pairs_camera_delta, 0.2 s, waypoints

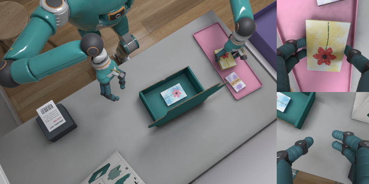R -76 -3 970, 28 61 74, -53 74 -41, 35, tips 0 -27 146, 12 25 146, -12 25 146. L 409 -162 1199, 1 36 93, -94 31 -11, 65, tips 0 47 145, 12 -35 146, -12 -36 146. Base. Camera 1948, 1 -29 -96

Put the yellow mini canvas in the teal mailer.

R: position x=+0 y=+0 z=+0 grip=+1 thumb thumb_x=+0 thumb_y=+0 thumb_z=+0 index index_x=+0 index_y=-1 index_z=+0 middle middle_x=+0 middle_y=+0 middle_z=+0 | L: position x=+0 y=-4 z=-13 grip=-15 thumb thumb_x=+0 thumb_y=-12 thumb_z=-1 index index_x=+0 index_y=+10 index_z=-1 middle middle_x=+0 middle_y=+10 middle_z=-2 | base forward=+0 left=+0 turn_left=+0.0
